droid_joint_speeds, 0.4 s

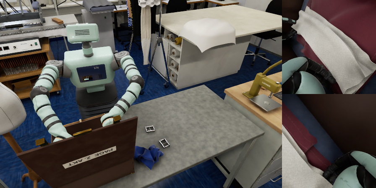R joints 101 33 -117 51 124 -57 45, 657 -176 50, -32 -14 -94, 94 8 -33, 22, tips 12 22 104, 17 56 105, 3 56 105. L joints 95 28 -91 62 101 -65 -10, 637 56 72, 27 50 -82, -25 86 44, 20, tips 13 -23 104, 18 -55 106, 3 -55 105. Torso joints 223. Base. Camera 1250 46 935, -77 20 -61, 27 96 -2

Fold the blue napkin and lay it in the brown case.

[0.06, 0.06, -0.07, 0.15, -0.25, 0.28, 0.12, 0.73, 0.000, 0.000, 0.000, 0.000, 0.000, 0.000, 0.000, 0.000, 0.000, 0.05, 0.07, 0.07, 0.08, 0.11, -0.06, 0.03, 0.75, 0.000, 0.000, 0.000, 0.000, 0.000, 0.000, 0.000, 0.000, 0.000, 0.000, 0.000, 0.000, 0.000]
